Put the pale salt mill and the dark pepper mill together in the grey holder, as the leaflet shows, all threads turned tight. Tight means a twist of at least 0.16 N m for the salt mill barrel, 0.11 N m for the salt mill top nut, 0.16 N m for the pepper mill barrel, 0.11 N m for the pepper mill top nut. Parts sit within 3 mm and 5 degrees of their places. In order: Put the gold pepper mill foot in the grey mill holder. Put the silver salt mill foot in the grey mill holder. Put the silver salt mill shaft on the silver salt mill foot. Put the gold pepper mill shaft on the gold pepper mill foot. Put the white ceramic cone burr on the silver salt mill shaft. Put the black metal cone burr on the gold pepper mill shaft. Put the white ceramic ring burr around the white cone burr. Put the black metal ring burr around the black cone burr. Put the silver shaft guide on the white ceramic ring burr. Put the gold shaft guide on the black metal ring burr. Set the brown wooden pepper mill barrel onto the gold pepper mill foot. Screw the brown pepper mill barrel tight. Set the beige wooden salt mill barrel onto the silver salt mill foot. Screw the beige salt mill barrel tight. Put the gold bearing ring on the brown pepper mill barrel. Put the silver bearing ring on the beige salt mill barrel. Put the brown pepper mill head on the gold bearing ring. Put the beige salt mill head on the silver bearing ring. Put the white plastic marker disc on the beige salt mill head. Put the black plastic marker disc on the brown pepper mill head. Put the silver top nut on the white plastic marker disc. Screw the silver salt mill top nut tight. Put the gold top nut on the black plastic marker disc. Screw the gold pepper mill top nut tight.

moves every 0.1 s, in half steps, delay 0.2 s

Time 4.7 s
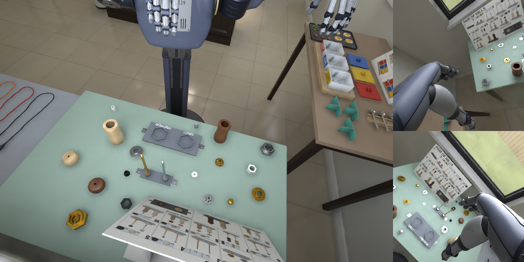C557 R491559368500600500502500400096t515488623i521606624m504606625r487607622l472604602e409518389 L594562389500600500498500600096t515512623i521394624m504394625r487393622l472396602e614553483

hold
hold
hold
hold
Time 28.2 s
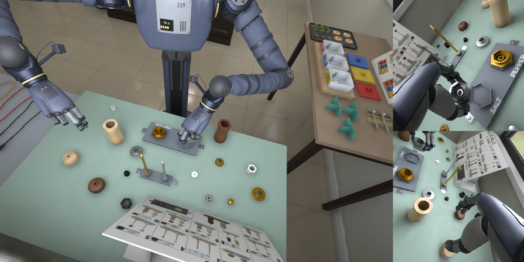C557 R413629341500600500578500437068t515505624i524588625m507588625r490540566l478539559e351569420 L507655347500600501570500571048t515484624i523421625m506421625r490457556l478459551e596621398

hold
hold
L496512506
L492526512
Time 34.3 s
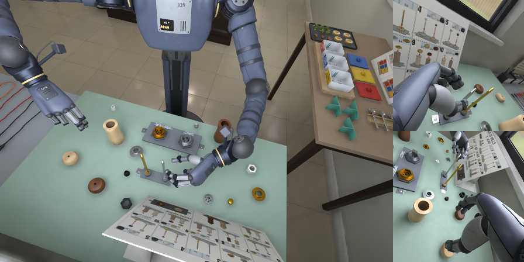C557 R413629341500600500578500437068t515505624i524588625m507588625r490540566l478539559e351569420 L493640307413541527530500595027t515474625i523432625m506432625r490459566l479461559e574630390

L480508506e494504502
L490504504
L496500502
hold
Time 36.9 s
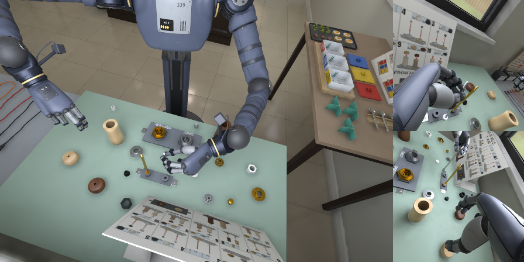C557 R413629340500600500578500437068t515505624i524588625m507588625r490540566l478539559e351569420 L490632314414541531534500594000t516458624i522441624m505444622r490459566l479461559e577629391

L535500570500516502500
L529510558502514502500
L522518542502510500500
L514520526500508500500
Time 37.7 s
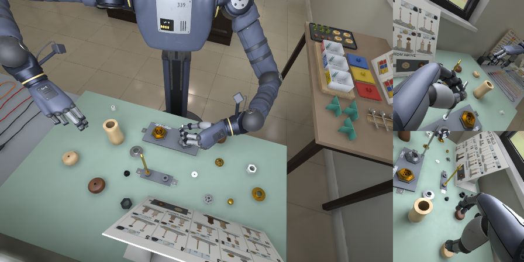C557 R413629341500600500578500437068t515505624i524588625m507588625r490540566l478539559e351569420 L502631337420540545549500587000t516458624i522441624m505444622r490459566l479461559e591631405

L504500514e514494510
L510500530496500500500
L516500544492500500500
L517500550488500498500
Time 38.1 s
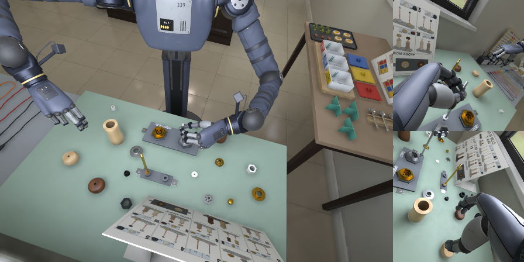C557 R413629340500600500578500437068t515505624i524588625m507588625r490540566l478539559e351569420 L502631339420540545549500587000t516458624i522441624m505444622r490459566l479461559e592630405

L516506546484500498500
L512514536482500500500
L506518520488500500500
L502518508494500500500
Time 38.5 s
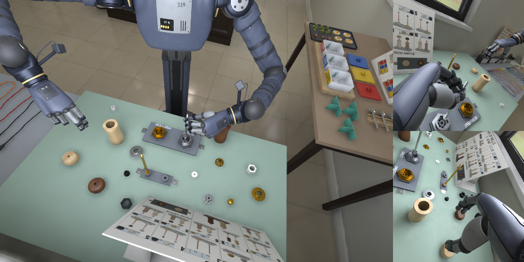C557 R413629341500600500578500437068t515505624i524588625m507588625r490540566l478539559e351569420 L505632348421545541549507587000t516458624i522441624m505444622r490459566l479461559e598630415

L500512500
hold
hold
hold
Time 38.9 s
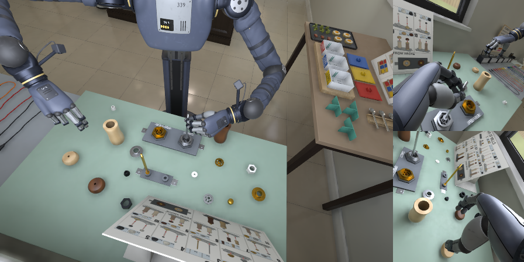C557 R413629341500600500578500437068t515505624i524588625m507588625r490540566l478539559e351569420 L506636350421547538549512587000t516458624i522441624m505444622r490459566l479461559e599631419

L500502500
L500506500
L500508500
L500508500
hold
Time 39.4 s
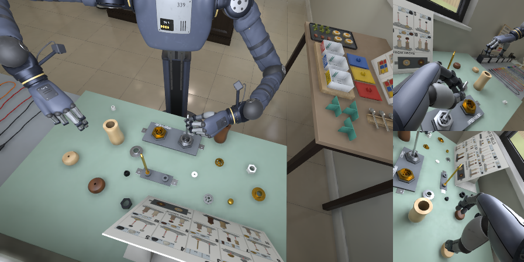C557 R413629341500600500578500437068t515505624i524588625m507588625r490540566l478539559e351569420 L506636350421547538549512587000t516458624i522441624m505444622r490459566l479461559e598632419

hold
L502500500
hold
L500502500
L498508500500500498500
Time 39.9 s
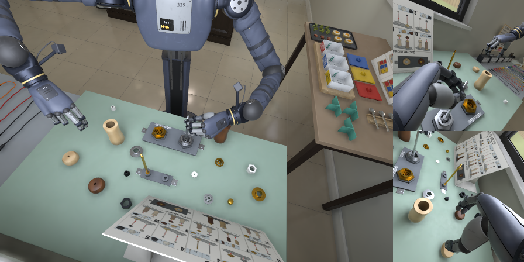C557 R413629341500600500578500437068t515505624i524588625m507588625r490540566l478539559e351569420 L506638350421547538549512587000t516458624i522441624m505444622r490459566l479461559e598632419

L498514500
L500510500
hold
hold
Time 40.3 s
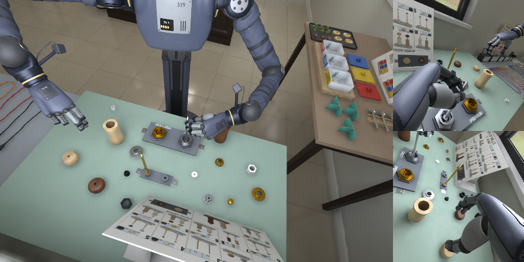C557 R413629341500600500578500437068t515505624i524588625m507588625r490540566l478539559e351569420 L506640350421548538549511587000t516458624i522441624m505444622r490459566l479461559e598632419

L500500500t499499499i500504499m500505498
Li500501500m500502500
Lt500501500i500499500m500499500
L502500500t500501500i500497500m500497500
L510494496t500502500i500496500m500495500
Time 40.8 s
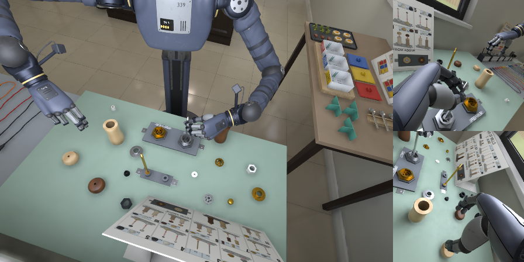C557 R413629341500600500578500437068t515505624i524588625m507588625r490540566l478539559e351569420 L506640350421548538549511587002t515460624i522442625m505445622r490459566l479461559e598633419

L518488492t500504500i500495500m500495500
L530480486t500513500i500491501m500489502
L538476482i501494500m501492502
L538478482t500510500i501497500m501494502
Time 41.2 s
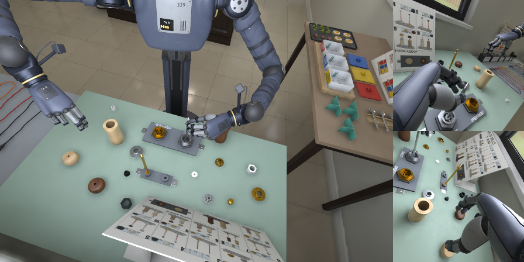C557 R413629341500600500578500437068t515505624i524588625m507588625r490540566l478539559e351569420 L508638349421548538549511587009t515463624i522436625m505440622r490459566l479461559e598632419

L532482484i501500500
L518488490m501499501
hold
Li501500500
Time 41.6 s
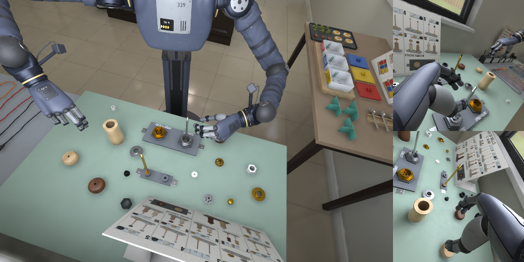C557 R413629341500600500578500437068t515505624i524588625m507588625r490540566l478539559e351569420 L516634346421548538549511587027t515474624i523432625m506433625r490459566l479461559e601629418

hold
L498498498
L490490488500498500500
L478484476502496500500
L464484460504494500500
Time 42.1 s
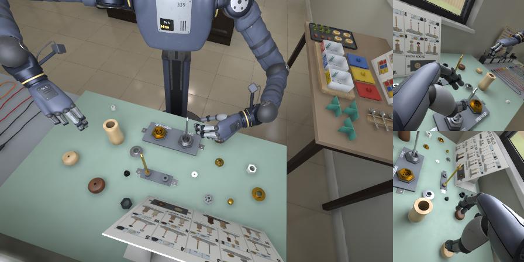C557 R413629341500600500578500437068t515505624i524588625m507588625r490540566l478539559e351569420 L516633345421548538549511587027t515474624i524432625m506432625r490459566l479461559e601629418

L455490446506492500500
L445498435508490502500
L441506429508488502500
L437512429506488502500
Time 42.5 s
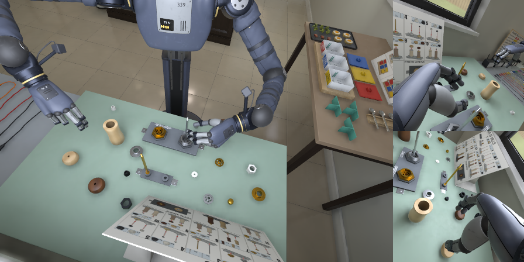C557 R413629341500600500578500437068t515505624i524588625m507588625r490540566l478539559e351569420 L508630335419547536545508589027t515474624i524432625m506432625r490459566l479461559e596629409

L435516431506486502500
L435520437508488502500
L439522445506488500500
L444520457504490500500
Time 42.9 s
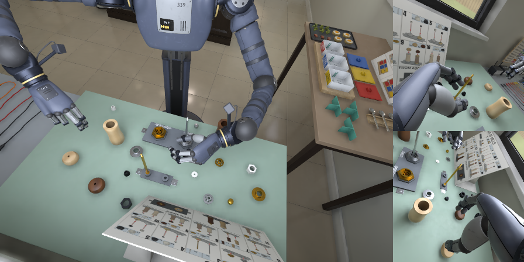C557 R413629341500600500578500437068t515505624i524588625m507588625r490540566l478539559e351569420 L494633320415543532537504593027t515474624i524432625m506432625r490459566l479461559e583631397

L452518467504490500500
L462514480504492502500
L472512490e484500490
L484506496e494498494
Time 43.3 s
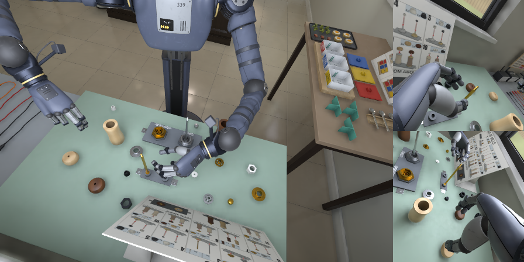C557 R413629341500600500578500437068t515505624i524588625m507588625r490540566l478539559e351569420 L483637311413541528531500595027t515474624i524432625m506432625r490459566l479461559e572631390

L496502498500498500500
L500500500
hold
L498500502
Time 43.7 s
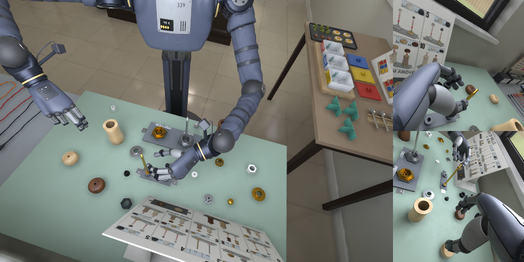C557 R413629341500600500578500437068t515505624i524588625m507588625r490540566l478539559e351569420 L480638310413540527529500596027t515474624i524432625m506432625r490459566l479461559e570631389

L488504506
L476510512500498500500
L468514514
L466516512500498500500
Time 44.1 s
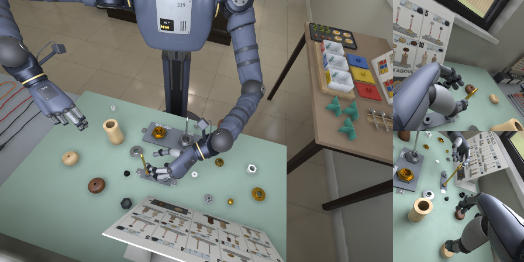C557 R413629341500600500578500437068t515505624i524588625m507588625r490540566l478539559e351569420 L478639311413540527529500596027t515474624i524432625m506432625r490459566l479461559e569632389

L472512510
L480510508
hold
L498502500
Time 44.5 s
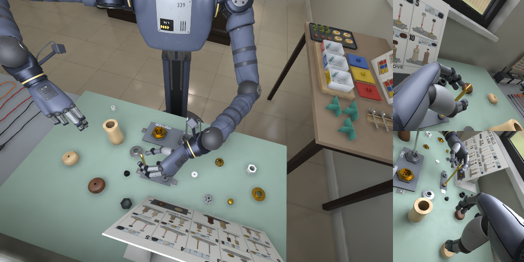C557 R413629341500600500578500437068t515505624i524588625m507588625r490540566l478539559e351569420 L471642313412541526528500596027t515474624i524432625m506432625r490459566l479461559e566634390

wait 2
Lt500493500i498503500m498503500
Lt500494501i498505500m498506498
Lt500494501m498507498
Lt500493500i499506499m499506498
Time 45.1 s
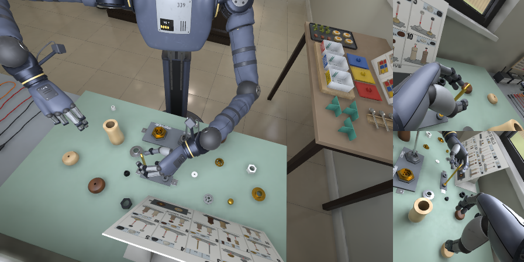C557 R413629341500600500578500437068t515505624i524588625m507588625r490540566l478539559e351569420 L471642313412540526528500596026t515474624i524432625m506432625r490459566l479461559e565634390

Lt501491499i499506498m500506498
Lt501490498i499506498m500505498
Li500505498m500505498
Lt501495499i500504499m500505498
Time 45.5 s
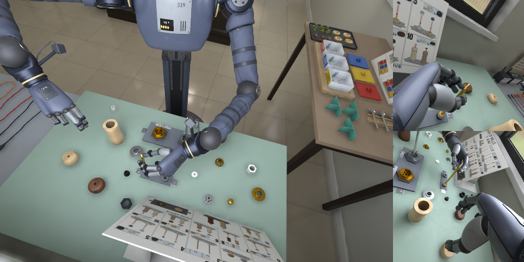C557 R413629341500600500578500437068t515505624i524588625m507588625r490540566l478539559e351569420 L471642313412541526528500596010t516465625i522439624m504440623r490459566l479461559e565634390

Lt501492498
Lt500490498m500505499
Lt500489497
Lt500487495
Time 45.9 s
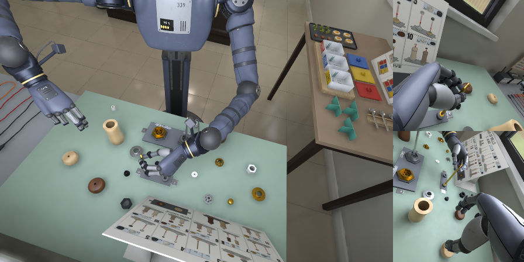C557 R413629341500600500578500437068t515505624i524588625m507588625r490540566l478539559e351569420 L471642313412541526528500596001t517460624i522442623m504445621r490459566l479461559e565634390

L500498502t499488495m501506497
L500488502
L500472502500502500500
L500456510500510500500
